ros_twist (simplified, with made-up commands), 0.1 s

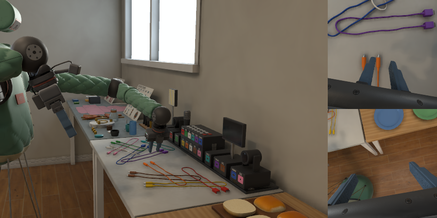R 395 -525 352, 41 8 -91, 20 -98 0, 110. L 721 144 77, -10 41 -91, 97 23 -1, 30. Base. Camera 499 -1391 549, 17 97 -17, 99 -17 2

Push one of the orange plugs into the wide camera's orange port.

right_twist: {linear: {x: -0.004, y: 0.001, z: 0.002}, angular: {x: 0.00, y: 0.00, z: 0.00}}
right_gripper: {position: 0.110}
left_twist: {linear: {x: 0.002, y: -0.007, z: -0.012}, angular: {x: 0.00, y: 0.00, z: 0.00}}
left_gripper: {position: 0.030}
cmd_vel: {linear: {x: 0.000, y: 0.000}, angular: {z: 0.00}}
